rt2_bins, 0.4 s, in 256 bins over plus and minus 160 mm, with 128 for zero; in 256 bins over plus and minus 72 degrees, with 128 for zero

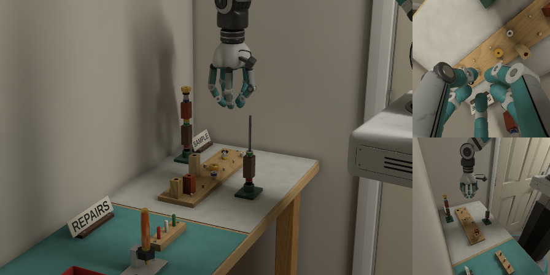R 614 -152 194, -1 0 -100, 100 6 -1, 25, tips 0 -21 147, 19 -6 146, 12 16 146, -12 17 147, -20 -7 146. Camera -236 1257 683, 52 -79 -34, -84 -55 0

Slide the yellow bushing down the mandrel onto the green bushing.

0 162 98 68 129 128 128 214 128 128 128 128 128 128 128 128 128 128 128 128 128 128 128
